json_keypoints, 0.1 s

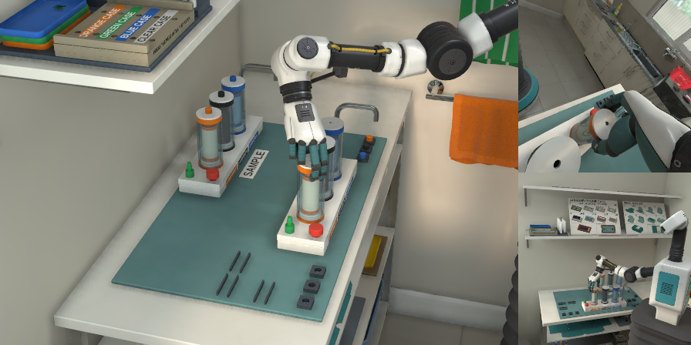R 597 -249 987, 0 0 -100, 14 99 0, 52, tips 14 12 125, 25 79 126, 7 78 126, -10 40 66, -21 39 60. Base. Camera 1284 1123 1889, -33 -79 -51, -92 39 -1
{"arm": {"points": [596.7, -248.8, 1107.0, 592.2, -284.5, 987.1, 602.2, -213.4, 987.0], "thumb": [13.7, 11.5, 124.8], "index": [24.7, 78.6, 126.1], "middle": [6.5, 78.1, 125.8], "ring": [-9.7, 39.9, 65.9], "little": [-21.2, 38.9, 59.7]}, "base": [0.0, 0.0, 0.000]}

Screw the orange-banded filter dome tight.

{"arm": {"points": [596.2, -249.9, 1107.1, 586.3, -276.6, 987.1, 606.7, -223.5, 987.1], "thumb": [16.7, 27.5, 122.8], "index": [22.7, 72.6, 125.1], "middle": [6.5, 74.1, 123.8], "ring": [-9.8, 40.9, 63.9], "little": [-21.2, 39.9, 57.7]}, "base": [0.1, 0.0, 0.000]}
